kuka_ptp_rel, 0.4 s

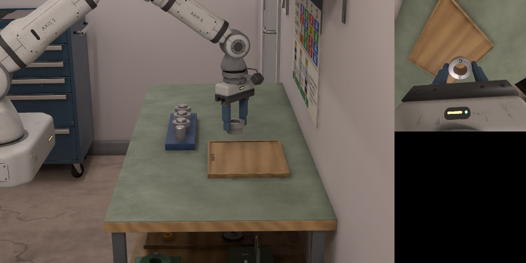R joints -12 48 80 0 52 56, 683 138 120, 0 0 -100, -69 -72 0, 54. Torso joints 589. Base. Camera 623 -1590 703, -2 94 -33, 100 2 -2

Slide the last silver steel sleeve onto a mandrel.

PTP_REL {A1 -7.01, A2 -5.58, A3 11.05, A4 -0.01, A5 -5.48, A6 7.01}
GRIP(44.6)
